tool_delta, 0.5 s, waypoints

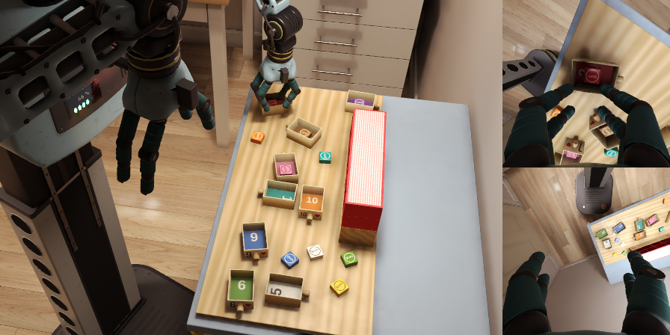R -111 561 542, 0 100 0, 53 0 85, 112, tips 19 -66 131, 19 66 131, -19 66 131, -19 -66 131. L 51 1003 1125, -7 100 -2, 95 8 31, 35, tips 19 26 131, 19 -26 131, -19 -25 131, -19 25 131. Base. Camera 1873, 0 74 67, 100 1 0

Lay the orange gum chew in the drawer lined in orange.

R500500500 L435458503493496416501t500501500i500499500m500499500r500501500 B500500500
